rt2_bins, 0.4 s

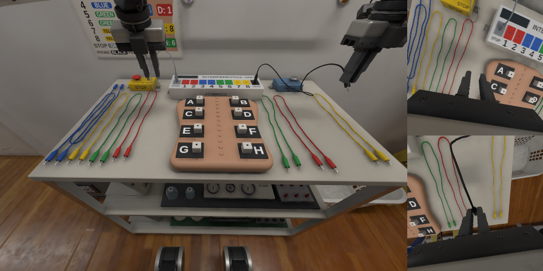R 505 -388 168, -8 0 -100, 6 -100 0, 11. L 555 150 162, 22 3 -97, 11 -99 0, 20. Base. Head 0 46. Camera 121 0 344, 70 0 -72, 0 -100 0

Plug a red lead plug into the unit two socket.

0 198 136 143 132 73 137 255 73 149 122 121 185 119 209 128 128 128 128 128
